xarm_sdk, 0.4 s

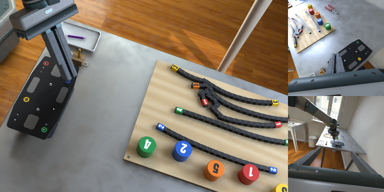R 597 -64 243, 65 70 -30, 75 -65 12, 128. L 903 297 83, 51 26 -82, 45 -89 -1, 5. Camera 1411 152 839, -45 32 -83, 31 93 19
right.set_servo_cartesian([596.6, -64.3, 242.5, 158.8, -71.2, 69.2])
right.set_gripper_position(850)
left.set_servo_cartesian([903.3, 296.6, 82.8, -179.6, -34.6, 26.5])
left.set_gripper_position(31)

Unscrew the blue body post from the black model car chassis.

right.set_servo_cartesian([596.5, -64.3, 242.6, 158.6, -71.2, 69.4])
left.set_servo_cartesian([903.8, 295.9, 85.3, -179.9, -35.2, 47.5])
left.set_gripper_position(0)
